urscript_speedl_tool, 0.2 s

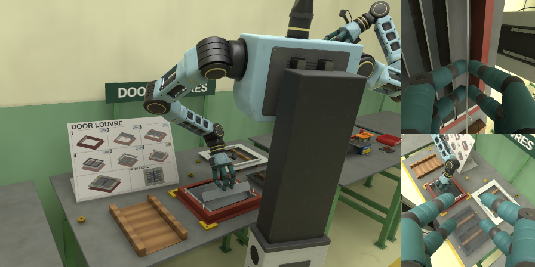R 504 69 1258, -76 65 1, 1 1 100, 30, tips 19 -23 131, 19 23 131, -19 23 131, -19 -23 131. L 156 609 1055, 31 81 -50, 46 -59 -66, 0, tips 18 5 130, 19 -7 131, -19 -7 130, -19 5 130. Base. Camera 685, 3 35 94, 100 -9 0

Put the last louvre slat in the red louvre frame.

speedl(in_tool([0.000, 0.000, 0.000, 0.00, 0.00, 0.00]), a=5) # right
rq_move(186) # right
set_thumb([0.000, 0.000, 0.000]) # right
set_index([0.000, 0.000, 0.000]) # right
set_middle([0.000, 0.000, 0.000]) # right
set_ring([0.000, 0.000, 0.000]) # right
speedl(in_tool([-0.004, -0.002, 0.003, 0.00, 0.00, 0.00]), a=5) # left
rq_move(255) # left
set_thumb([0.000, 0.004, 0.007]) # left
set_index([0.000, 0.000, 0.000]) # left
set_middle([0.000, 0.000, 0.000]) # left
set_ring([0.000, 0.000, 0.000]) # left
set_base([0.000, 0.000, 0.00])
